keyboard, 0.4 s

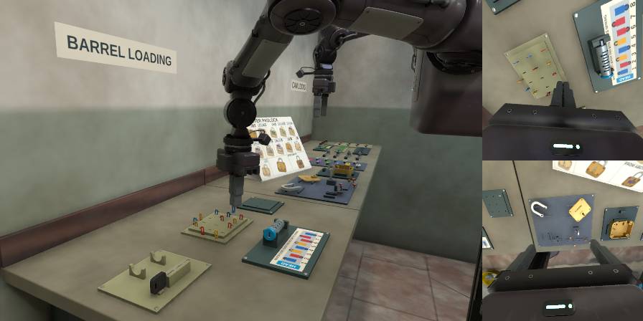R 294 39 1158, 0 100 0, 43 0 90, 110. L -7 234 708, -2 100 -1, 60 0 -80, 1. Base. Camera 325, 0 19 98, 100 -3 0

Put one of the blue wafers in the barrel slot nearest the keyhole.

L> d24 r7 s18 q41 x1
